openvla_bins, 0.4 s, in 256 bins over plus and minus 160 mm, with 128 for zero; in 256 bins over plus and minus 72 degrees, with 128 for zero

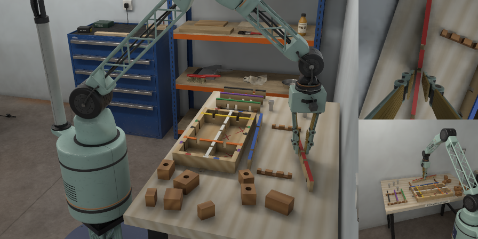R 469 105 1556, 4 90 44, -99 -1 12, 24. Base. Camera 1682, -4 -90 -44

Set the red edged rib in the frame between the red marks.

128 129 128 128 128 128 0 128 128 128
